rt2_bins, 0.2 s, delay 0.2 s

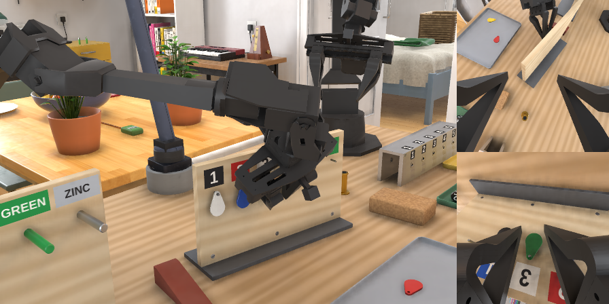R 352 -40 98, -53 29 -79, -10 -95 -28, 30. L 303 157 215, 26 -60 -76, -88 -47 7, 66. Camera 847 -529 402, -74 60 -32, 64 77 -3

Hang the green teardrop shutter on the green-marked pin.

0 127 128 128 128 128 128 137 128 128 128 128 128 128 0
